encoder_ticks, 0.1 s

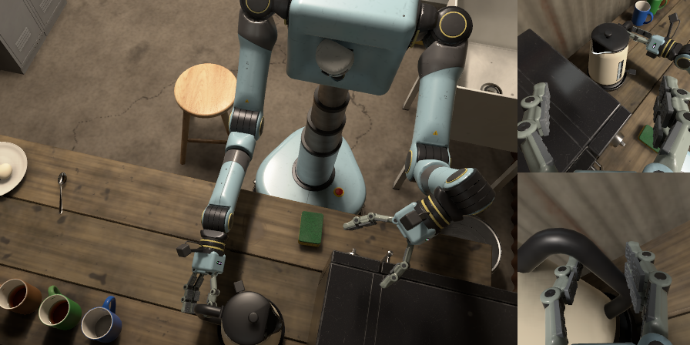R joints 40 -2 63 6 -21 -155, 809 -209 977, 98 6 -16, -4 -84 -54, 48. L joints 66 3 85 43 -103 156, 663 119 1233, 52 -63 -58, -77 -64 0, 104. Torso joints 435. Camera 952 -24 2104, -43 -11 -90, -24 97 0
2504,2025,2770,2116,1813,289,48,2798,2084,3020,2540,874,3820,104,435

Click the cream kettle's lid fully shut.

2500,2026,2777,2133,1816,304,42,2796,2084,3025,2541,872,3823,104,435
